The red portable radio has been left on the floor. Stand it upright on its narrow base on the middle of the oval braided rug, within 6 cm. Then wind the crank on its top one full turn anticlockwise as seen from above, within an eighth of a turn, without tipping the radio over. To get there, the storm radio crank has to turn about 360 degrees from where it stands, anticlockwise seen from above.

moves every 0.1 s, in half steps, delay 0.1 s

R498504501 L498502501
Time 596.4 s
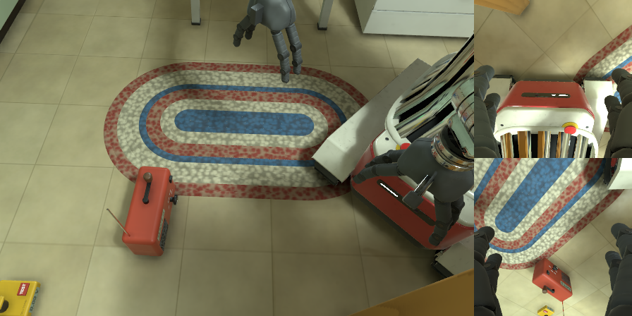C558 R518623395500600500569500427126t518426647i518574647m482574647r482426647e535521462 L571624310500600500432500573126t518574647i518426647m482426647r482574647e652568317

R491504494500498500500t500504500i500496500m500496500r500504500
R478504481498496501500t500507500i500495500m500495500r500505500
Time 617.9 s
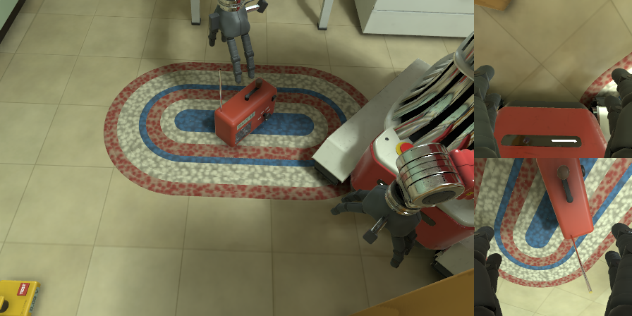C558 R498646418500600500547500412126t519426647i518574647m482574647r482426647e529529466 L571661310500600500432500573126t518574647i518426647m482426647r482574647e652606317

done
